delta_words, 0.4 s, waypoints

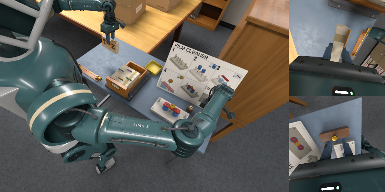R 349 658 321, -1 100 -3, -57 -3 -82, 33. L -177 590 801, -9 99 -6, -57 -11 -81, 28. Base. Camera 771, 6 83 55, 100 -7 0

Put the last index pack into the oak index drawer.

R right 0 L right 134 up 15 near 97 tipnear 4 ccw 2 tipleft 6 close 27 B500500500
